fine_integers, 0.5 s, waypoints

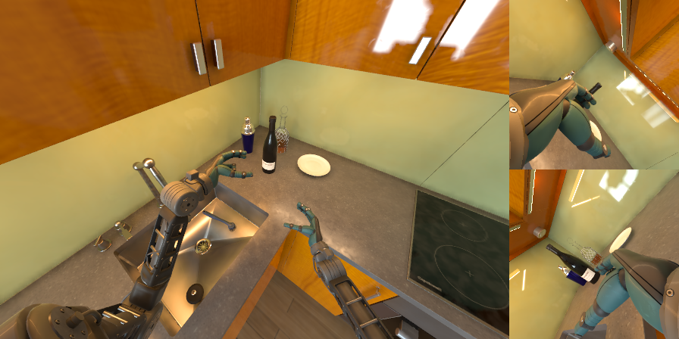R 614 147 120, -1 100 0, 100 1 0, 96, tips 15 -12 123, 21 106 124, 4 106 125, -13 107 122. L 531 324 362, 77 -61 -17, -62 -78 -1, 80, tips 15 1 124, 24 -94 125, 6 -95 125, -10 -40 66. Base. Camera 224 50 741, 57 44 -70, 61 -79 0
61358,14672,11964,-12026,-12183,-11992,9600,1498,-1206,12306,2109,10566,12423,397,10633,12532,-1252,10669,12162,53149,32431,36225,20020,-7084,16997,8024,1517,74,12427,2379,-9425,12547,634,-9476,12536,-969,-4043,6598,0,0,0

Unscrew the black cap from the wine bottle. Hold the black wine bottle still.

61528,14748,12155,-12006,-12207,-11995,9600,1492,-1200,12307,2112,10562,12425,393,10631,12533,-1256,10666,12164,53316,32452,36327,20012,-7100,17009,8060,1510,124,12431,2384,-9429,12545,586,-9457,12534,-967,-4044,6588,11410,37,920
